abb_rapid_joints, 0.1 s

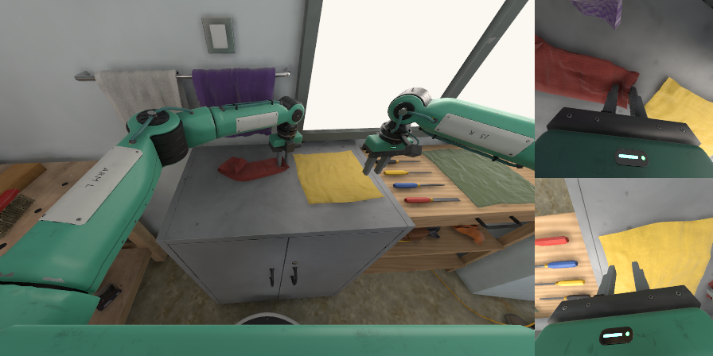R joints 100 60 -95 106 -84 92 -143, 559 -339 982, 0 1 -100, -14 99 1, 30. L joints 93 0 -99 59 97 -87 79, 680 -62 915, -2 4 -100, 35 -93 -5, 21. Torso joints 579. Base. Head 0 45. Camera 136 -2 1372, 71 0 -71, 0 -100 0
T_ROB_R: MoveAbsJ [100.4,60.4,-95.2,105.9,-83.7,92.1,-142.7], vmax, fine, tool0;
T_ROB_R: g_MoveTo 30.2;
T_ROB_L: MoveAbsJ [93.4,0.5,-98.7,59.4,96.9,-86.9,79.1], vmax, fine, tool0;
T_ROB_L: g_MoveTo 20.9;
Set_torso [578.8];
Set_base [0.0,0.0,0.0];
Set_head [0.0,45.0];

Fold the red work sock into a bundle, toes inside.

T_ROB_R: MoveAbsJ [100.5,60.4,-95.1,105.9,-83.6,92.2,-142.7], vmax, fine, tool0;
T_ROB_L: MoveAbsJ [93.3,1.0,-98.7,60.1,96.8,-86.7,79.6], vmax, fine, tool0;
T_ROB_L: g_MoveTo 18.9;
